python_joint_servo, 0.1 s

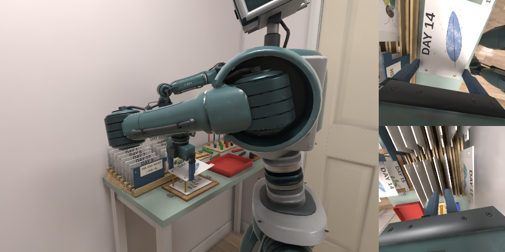R joints 110 60 -120 99 -83 76 -28, 460 -339 171, 0 -1 -100, 90 -44 0, 17. L joints 76 -5 -98 93 73 -79 -19, 322 -137 83, 3 -10 -99, -87 48 -8, 104. Torso joints 479. Base. Camera 62 627 452, 27 -93 -23, -96 -28 -1
right.servo_j([1.913, 1.053, -2.099, 1.734, -1.446, 1.329, -0.491])
right.gripper.move(0.017)
left.servo_j([1.328, -0.095, -1.719, 1.617, 1.271, -1.370, -0.325])
left.gripper.move(0.104)
torso.move(0.479)
base.move(0.000, 0.000, 0.000)

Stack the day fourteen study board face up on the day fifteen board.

right.servo_j([1.894, 1.044, -2.127, 1.729, -1.457, 1.284, -0.489])
left.servo_j([1.312, -0.093, -1.734, 1.610, 1.255, -1.356, -0.328])
left.gripper.move(0.096)
